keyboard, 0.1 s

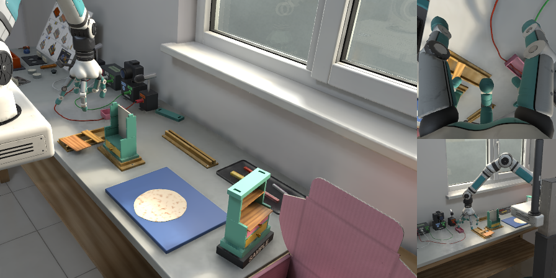R -385 589 1336, 0 100 0, 93 0 38, 109, tips 0 -100 142, 92 -30 144, 39 53 147, 13 -17 94, -62 -20 147. Base. Camera 1461, 3 47 88, 100 -7 0

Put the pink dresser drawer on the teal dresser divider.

> d8 f5 w23 e8 x1
